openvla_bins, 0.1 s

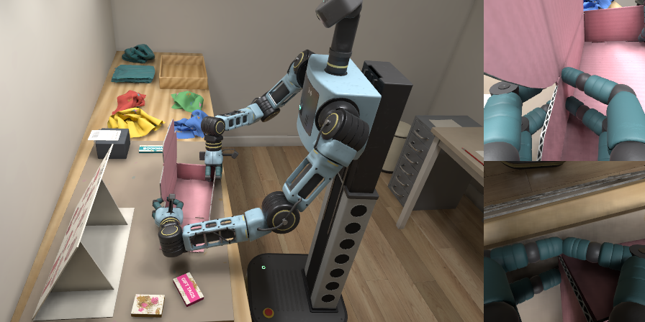R -104 83 1387, 0 95 31, -3 31 -95, 0, tips 19 -7 106, 19 5 105, -19 11 109, -19 -10 108. L -245 141 1192, -25 -35 90, 95 7 29, 0, tips 19 3 124, 19 -9 129, -19 -5 128, -19 7 127. Base. Camera 1669, 8 -82 -57

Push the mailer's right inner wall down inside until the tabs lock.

128 129 129 127 128 128 2 128 127 129 128 130 129 128 130 129 128 126 129 128 128 128 128 128 128 0 128 128 128 128 128 128 128 128 128 128 128 128 128 128 128
